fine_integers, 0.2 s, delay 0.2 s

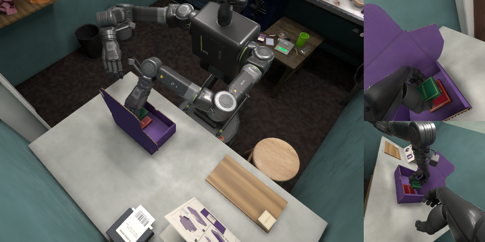R 505 -222 1012, 15 20 -97, 59 77 25, 51, tips 14 14 124, 21 80 125, 4 80 125, -12 81 122, -27 83 109. L 575 -48 958, 0 0 -100, -100 -1 0, 49, tips 15 -13 124, 21 -77 125, 4 -77 126, -13 -78 121, -27 -72 109. Base. Camera 865 449 1804, -39 -32 -86, -67 74 2
50500,-22167,101243,9716,28774,3710,5121,1447,1366,12417,2123,7989,12538,361,7986,12515,-1227,8064,12161,-2717,8261,10878,57472,-4789,95830,22372,-22049,-18,4931,1493,-1297,12439,2098,-7718,12528,399,-7738,12552,-1278,-7752,12148,-2705,-7239,10905,0,0,0

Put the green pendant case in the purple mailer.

50514,-22091,101237,9714,28779,3708,5163,1458,1341,12417,2118,8024,12540,364,7999,12515,-1220,8010,12165,-2723,8277,10876,57711,-4774,90031,22367,-22041,77,3452,1589,-3385,12137,2067,-6630,12347,461,-7039,12354,-1250,-7470,12077,-2710,-7222,10904,5,3,0
